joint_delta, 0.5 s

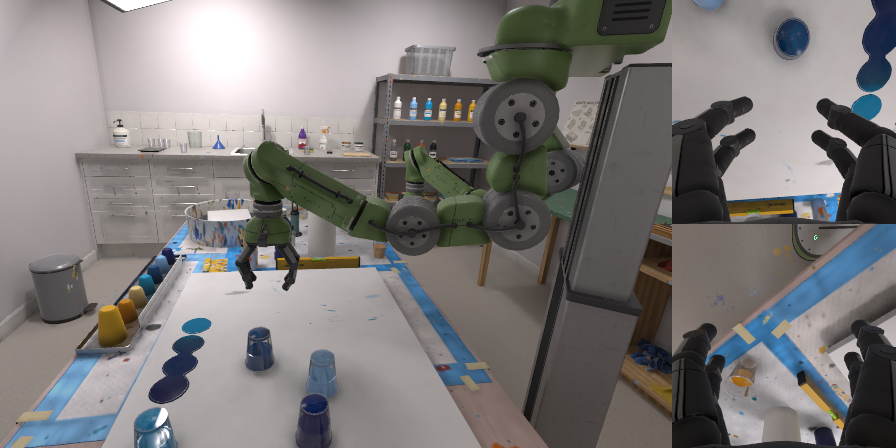R joints 18 -41 71 87 110 159 3, 359 -285 151, 0 0 -100, 0 100 0, 126, tips 18 -74 147, 18 74 147, -18 74 147, -18 -74 147. L joints 14 -10 76 48 117 150 -48, 502 306 191, 0 1 -100, 88 48 1, 61, tips 18 39 146, 18 -38 146, -18 -38 146, -18 38 146. Torso joints 729. Base. Camera 46 882 559, 44 -85 -31, -88 -47 3

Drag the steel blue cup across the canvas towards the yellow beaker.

R500500502499499501499500 L533492428602496504832501t500500500i500500500m500500500r500500500
